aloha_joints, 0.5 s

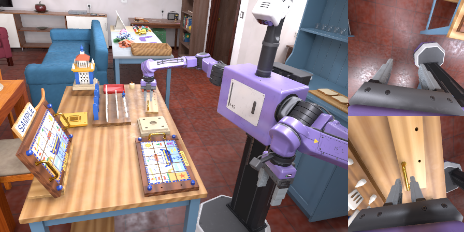R joints 95 113 80 102 -62 -101 -46, 307 -614 77, 1 0 -100, -92 39 -1, 24. L joints 129 98 66 134 -35 -132 -110, 340 364 192, 0 0 -100, -27 -96 0, 67. Torso joints 716. Base. Camera 891 688 733, -45 -75 -48, -87 48 6
[2.260, 1.717, 1.152, 2.336, -0.612, -2.303, -1.921, 0.71, 1.656, 1.976, 1.388, 1.784, -1.074, -1.769, -0.808, 0.25, 0.716, 0.000, 0.000, 0.000]

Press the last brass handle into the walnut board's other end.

[2.260, 1.717, 1.152, 2.336, -0.612, -2.303, -1.921, 0.71, 1.649, 1.951, 1.305, 1.767, -1.135, -1.663, -0.843, 0.25, 0.716, 0.000, 0.000, 0.000]
